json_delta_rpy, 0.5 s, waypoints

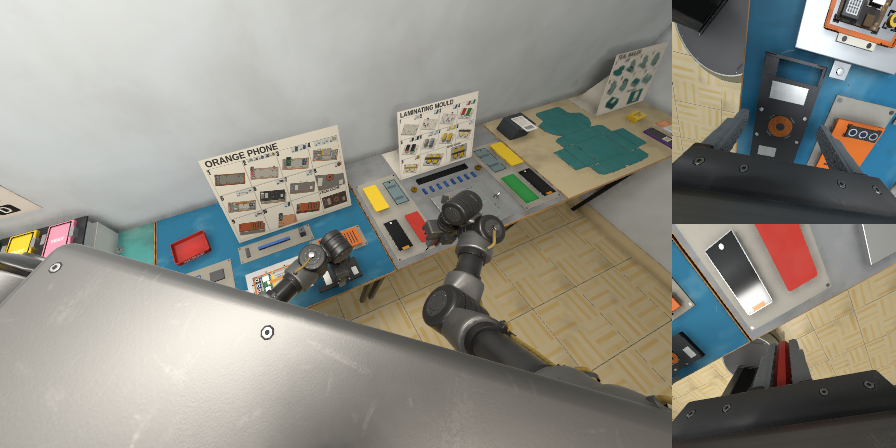R 533 -211 140, 0 0 -100, 36 -93 0, 16. L 387 89 38, 0 0 -100, 79 61 0, 94. Base. Camera 116 17 841, 50 13 -86, 26 -97 0

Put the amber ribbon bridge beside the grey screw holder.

{"right": {"position": {"x": 0.0, "y": 0.1, "z": 0.2}, "grip": 0.00}, "left": {"position": {"x": -32.1, "y": 73.7, "z": 9.3}, "rotation": {"roll": 0.0, "pitch": 0.0, "yaw": -0.1}, "grip": 0.50}}
